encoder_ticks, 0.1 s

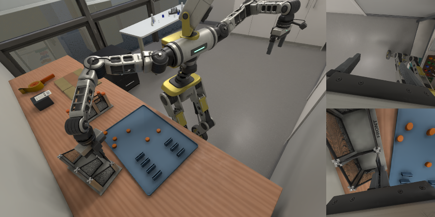R joints 61 115 -81 82 -75 74 123, 174 -674 946, 0 0 -100, -38 92 0, 2. L joints 39 103 -24 116 106 -99 21, 300 431 1069, 0 0 -100, 0 -100 0, 110. Torso joints 418. Base. Camera 676 -583 1551, -63 34 -70, 58 80 -13
2744,3361,1122,2979,1195,2896,3445,2,2491,3216,1771,3373,3251,922,2289,110,418,0,0,2048

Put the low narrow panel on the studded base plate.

2768,3356,1101,2979,1183,2895,3448,0,2491,3216,1771,3373,3251,922,2288,110,418,0,0,2048
